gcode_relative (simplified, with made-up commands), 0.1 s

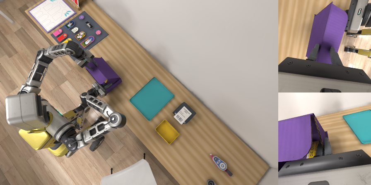R 471 -101 114, 90 -13 -42, -14 -99 2, 3. L 483 37 205, 9 -33 -94, -98 14 -14, 38. Base. Camera 343 -481 1130, 20 16 -97, 62 -78 0

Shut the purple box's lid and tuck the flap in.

T1 G91 G1 X0.0 Y0.0 Z0.0 A0.0 B0.0 C0.0 S3.2
T2 G91 G1 X3.5 Y-0.4 Z-4.9 A-0.2 B-1.5 C0.0 S34.5
